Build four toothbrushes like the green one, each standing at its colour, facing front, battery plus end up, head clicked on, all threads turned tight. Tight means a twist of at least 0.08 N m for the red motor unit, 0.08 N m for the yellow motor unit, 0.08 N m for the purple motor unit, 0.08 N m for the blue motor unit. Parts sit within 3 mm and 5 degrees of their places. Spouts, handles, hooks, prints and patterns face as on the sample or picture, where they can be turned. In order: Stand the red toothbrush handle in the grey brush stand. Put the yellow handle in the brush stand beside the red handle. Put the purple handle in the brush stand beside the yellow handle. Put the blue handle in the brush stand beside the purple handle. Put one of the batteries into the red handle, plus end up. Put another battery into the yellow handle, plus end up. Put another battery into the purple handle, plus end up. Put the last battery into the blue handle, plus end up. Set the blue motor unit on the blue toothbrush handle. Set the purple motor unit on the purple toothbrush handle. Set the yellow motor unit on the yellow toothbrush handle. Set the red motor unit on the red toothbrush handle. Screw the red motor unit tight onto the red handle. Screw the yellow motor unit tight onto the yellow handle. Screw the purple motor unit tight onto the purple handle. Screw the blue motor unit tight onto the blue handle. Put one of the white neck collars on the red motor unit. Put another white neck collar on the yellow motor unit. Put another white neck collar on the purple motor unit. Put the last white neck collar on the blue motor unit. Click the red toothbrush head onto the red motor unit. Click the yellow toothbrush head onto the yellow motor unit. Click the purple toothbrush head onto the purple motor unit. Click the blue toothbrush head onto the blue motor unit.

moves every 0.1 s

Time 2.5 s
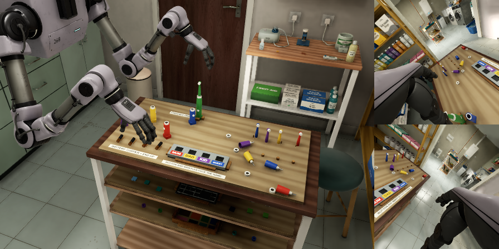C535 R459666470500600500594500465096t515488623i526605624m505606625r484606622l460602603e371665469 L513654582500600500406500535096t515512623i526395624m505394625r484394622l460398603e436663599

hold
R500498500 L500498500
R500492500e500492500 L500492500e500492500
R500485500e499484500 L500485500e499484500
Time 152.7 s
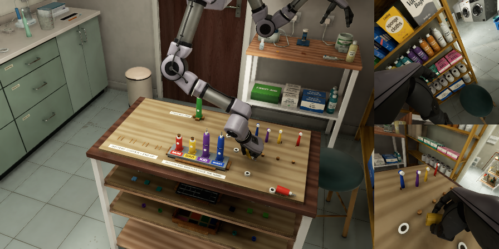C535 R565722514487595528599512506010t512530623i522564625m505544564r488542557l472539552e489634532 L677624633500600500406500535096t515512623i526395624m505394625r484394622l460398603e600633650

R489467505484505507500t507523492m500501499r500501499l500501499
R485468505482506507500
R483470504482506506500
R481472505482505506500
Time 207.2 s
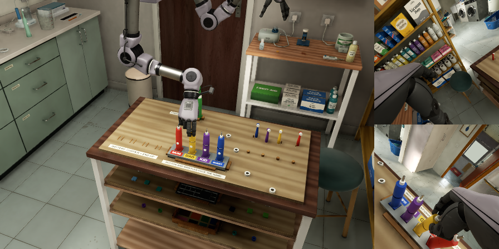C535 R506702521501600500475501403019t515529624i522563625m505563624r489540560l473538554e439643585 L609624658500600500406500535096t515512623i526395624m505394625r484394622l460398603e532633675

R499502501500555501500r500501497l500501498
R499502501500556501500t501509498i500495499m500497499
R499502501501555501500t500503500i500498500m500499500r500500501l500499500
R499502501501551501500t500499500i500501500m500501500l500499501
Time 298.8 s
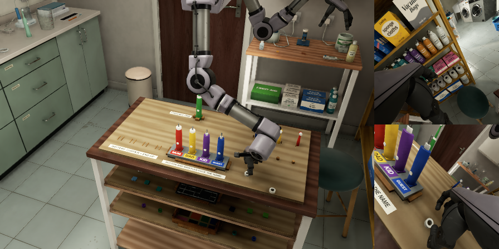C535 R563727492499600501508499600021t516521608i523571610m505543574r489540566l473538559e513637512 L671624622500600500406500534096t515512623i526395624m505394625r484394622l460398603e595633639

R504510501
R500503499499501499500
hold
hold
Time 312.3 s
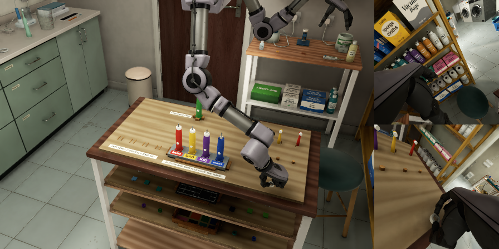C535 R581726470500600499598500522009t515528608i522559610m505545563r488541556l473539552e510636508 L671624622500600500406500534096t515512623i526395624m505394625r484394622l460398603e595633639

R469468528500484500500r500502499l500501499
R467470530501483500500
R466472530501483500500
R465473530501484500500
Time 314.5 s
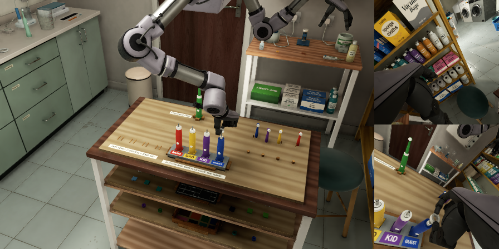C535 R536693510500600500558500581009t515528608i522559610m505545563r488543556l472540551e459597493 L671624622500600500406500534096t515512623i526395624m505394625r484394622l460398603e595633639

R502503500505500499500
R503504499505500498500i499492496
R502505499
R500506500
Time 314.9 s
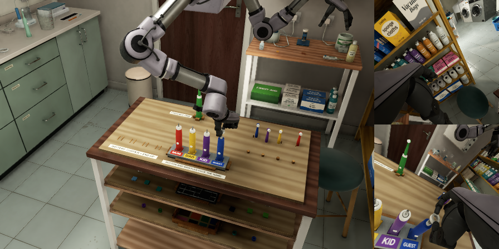C535 R537695510502600505558495581009t515528608i522559610m505545563r488543556l472540551e461598493 L671624622500600500406500534096t515512623i526395624m505394625r484394622l460398603e595633639

R499506500
R500506499
R501506500
R500506500
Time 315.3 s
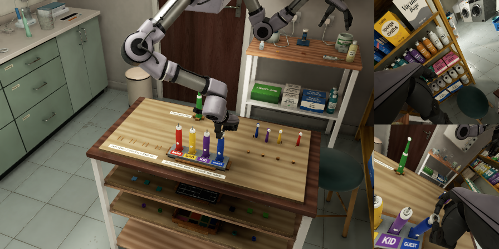C535 R537698510502600505558495581009t515528608i522559610m505545563r488543556l472540551e461602496 L671624622500600500406500534096t515512623i526395624m505394625r484394622l460398603e595633639

R500506500
R500506500
R500506500
R500506500
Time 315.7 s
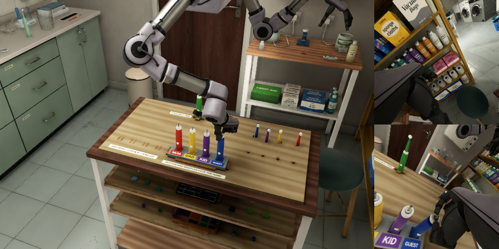C535 R537700510502600505558495581009t515528608i522559610m505545563r488543556l472540551e461605499 L671624622500600500406500534096t515512623i526395624m505394625r484394622l460398603e595633639

R500506499
R500506500
R500505500
hold
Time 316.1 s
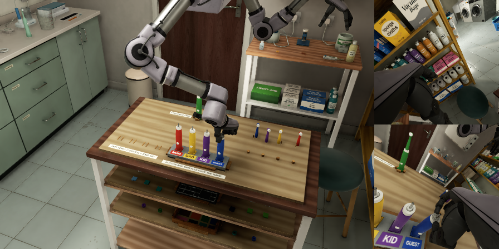C535 R537702510502600505558495581009t515528608i522559610m505545563r488543556l472540551e461608501 L671624622500600500406500534096t515512623i526395624m505394625r484394622l460398603e595633639

R500500500t501506498i499492495
hold
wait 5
Rt501503499i500496498
R500499500t500499500i500499500
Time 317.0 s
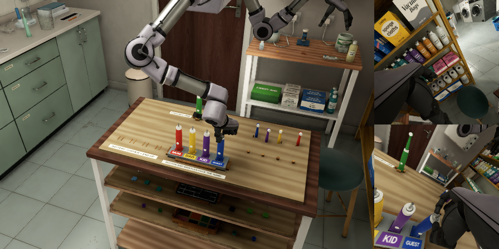C535 R537702510502600505558495581009t515528608i522559609m505545563r488543556l472540551e461607501 L671624622500600500406500534096t515512623i526395624m505394625r484394622l460398603e595633639

Ri500501500
Rt500499500
Rt500499500i500501500
Rt500498500i500501500
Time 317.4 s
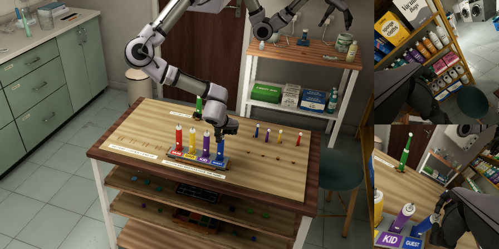C535 R537702510501600505558495581012t514526608i522561610m505545563r488543556l472540551e461607500 L671624622500600500406500534096t515512623i526395624m505394625r484394622l460398603e595633639

Rt500494500i500506500m500500501r500499501l500500501
Rt501493500i501510500m500499505r500498505l500499504
Rt501496500m500500506r500497506l501498505
Rt501500500m500500506r500498506l501498506
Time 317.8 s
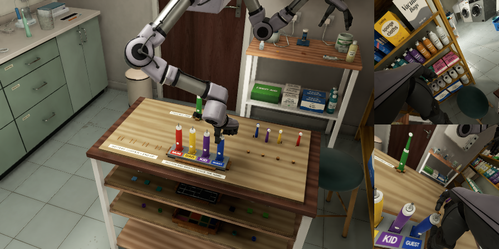C535 R537702510502600505558495581023t515520608i523570610m505544568r489540561l473538555e461607500 L671624622500600500406500534096t515512623i526395624m505394625r484394622l460398603e595633639

R500496500m500500506r500499505
R499485500m500499505r500500504l500500503
R499474500t500501500
R500468500l500500501
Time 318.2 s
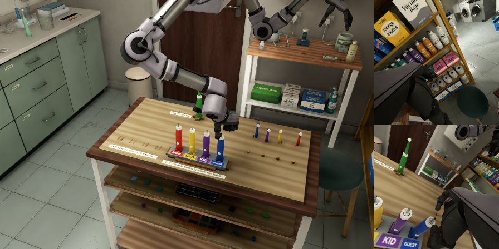C535 R536695510501600505558495581021t515521608i523571610m505544574r489540565l473538559e461600494 L671624622500600500406500534096t515512623i526395624m505394625r484394622l460398603e595633639

R500472500r500500501
R500484501
R500495501
hold
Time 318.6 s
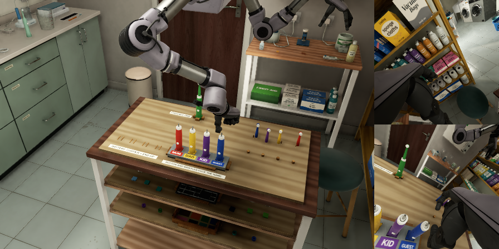C535 R537689510501600505558495581021t515522608i523571610m505543574r489540566l473538559e464588483 L671624622500600500406500534096t515512623i526395624m505394625r484394622l460398603e595633639

hold
Ri500501501
R500500500t500497505i500505507m500500507
Rt500487514i501517515m500508528
Rt500474515i502528513m500535546
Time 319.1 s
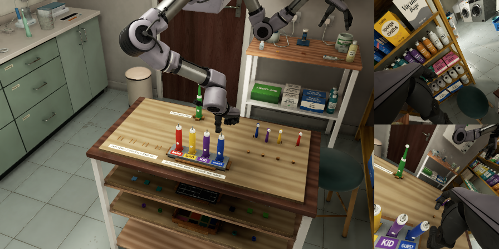C535 R537689510502600505558495581029t515517615i524579619m505544585r489540566l473538559e464588483 L671624622500600500406500534096t515512623i526395624m505394625r484394622l460398603e595633639

Rt500471508i502523506m500558540
Ri501515499m500547520
Rm500527503
Rm500512500
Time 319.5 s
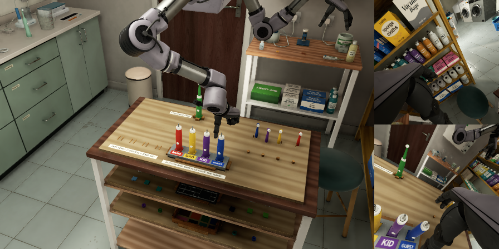C535 R537689510502600505558495581096t515489623i526604624m505599625r489540566l473538559e464588483 L671624622500600500406500534096t515512623i526395624m505394625r484394622l460398603e595633639

Rt500499500
R501500500t500506501i499495501m500497500
R511502504t500510502i499490502m500491500
R524505508500499500500t500512501i499488501m500488500
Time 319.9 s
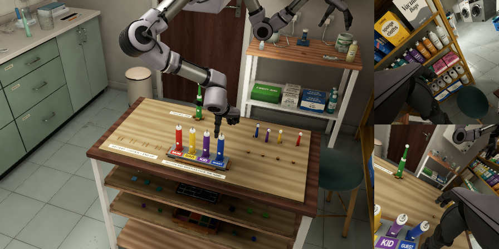C535 R538689510501600505558495581091t515494624i525600625m505600625r489540566l473538559e463591486 L671624622500600500406500534096t515512623i526395624m505394625r484394622l460398603e595633639

R539508513500498500500t500511500i499489500m500489500
R548509515500497500500t500510500i499490500m500489500
R554511517500497499500t500510500i499490500m500489500
R554511518500496499500t500510500i499489500m500489500
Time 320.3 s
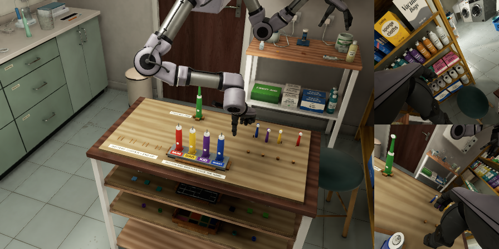C535 R556693516502600505555494583063t515507625i524585625m505586625r489540566l473538559e470622509 L671624622500600500406500534096t515512623i526395624m505394625r484394622l460398603e595633639

R553511518500496500500t500511500i499489500m500489500
R553510518500497500500t500510500i499489500m500490500
R553510518500497500500t500509500i500495500m500495500
R553511518500497500500t500503500i500495500m500495500
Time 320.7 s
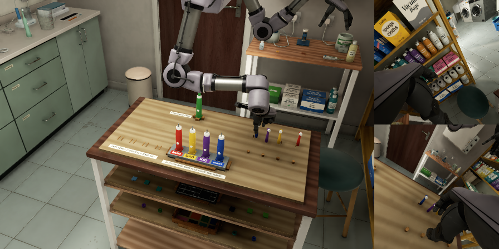C535 R578697523502600506551494586038t515520625i523572625m505573625r489540566l473538559e495640529 L671624622500600500406500534096t515512623i526395624m505394625r484394622l460398603e595633639

R553511518500496500500t500503500
R553511518500496500500
R552511517499497499500t500508498i500496499m500496499r500500498l500500499
R553512517499497499500t500501500i500499500m500499500r500501500l500500501
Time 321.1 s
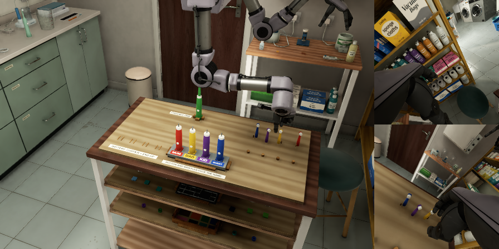C535 R600702530502600507546493589031t515524624i522569625m505570625r489540566l473538559e521644541 L671624622500600500406500534096t515512623i526395624m505394625r484394622l460398603e595633639

R551513517500497499500t499500500i500501500r500500501
R551513517500497499500r500500501l500500501
R544513515499497500500t500499500
R538513513499497500500
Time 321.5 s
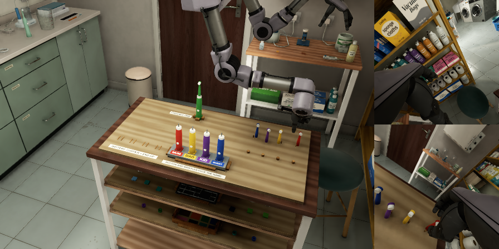C535 R620708537502600507542493591031t515524624i523570625m505569625r489540566l473538560e543640544 L671624622500600500406500534096t515512623i526395624m505394625r484394622l460398603e595633639

R524510507
R511506503
R502503501
hold
